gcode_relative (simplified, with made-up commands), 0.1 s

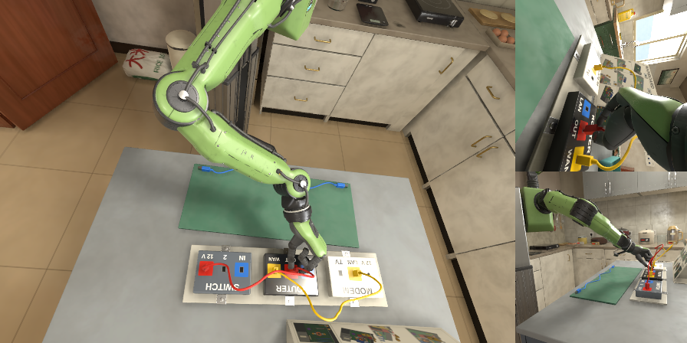R 405 -587 931, 2 -68 -73, 100 -3 5, 5, tips 16 33 124, 19 62 125, 7 45 62, -10 43 55. Base. Camera 286 -742 1538, -13 50 -86, 89 44 12

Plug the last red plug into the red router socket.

G91 G1 X0.8 Y-0.4 Z0.8 A0.4 B-0.4 C0.5 S1.7
M100 (thumb) 0.0 6.0 -2.0
M100 (index) 0.0 -5.0 -2.0
